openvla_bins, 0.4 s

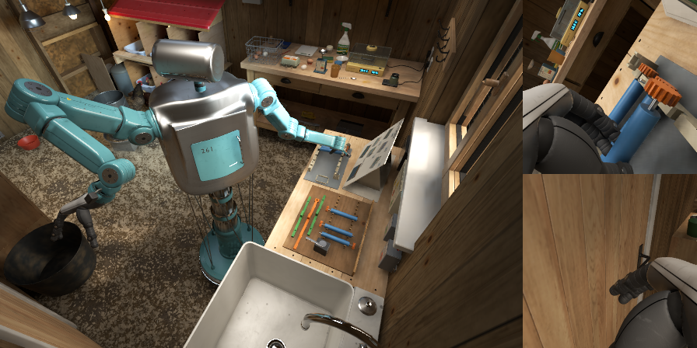R -500 177 724, -12 99 12, -98 -13 16, 96, tips 15 -12 123, 21 106 124, 4 106 125. L 423 -142 1619, -17 47 87, -40 77 -50, 17, tips 15 -31 124, 24 -62 125, 7 -63 125. Base. Camera 1139, -2 -69 -72

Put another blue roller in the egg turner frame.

128 128 128 128 128 128 255 128 128 128 128 128 128 128 128 128 128 131 130 131 127 129 5 128 128 128 128 128 128 128 128 128 128 128 128
